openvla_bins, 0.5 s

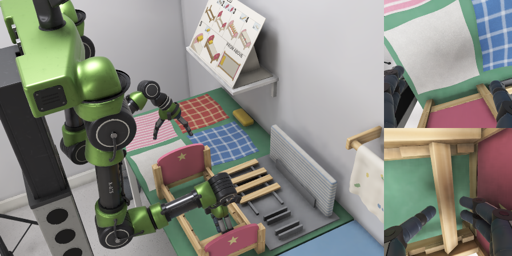R 106 360 1518, 18 89 41, 38 33 -87, 36, tips 0 -27 145, 12 26 147, -12 26 147. L -80 25 1838, 8 79 61, 100 -5 -6, 126, tips 0 75 145, 12 -74 147, -12 -74 147. Base. Camera 1292, -8 -79 -61

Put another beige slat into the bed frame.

130 130 125 128 128 128 29 128 139 125 128 119 126 128 119 126 128 128 128 128 128 128 255 128 128 128 128 128 128 128 128 128 128 128 128
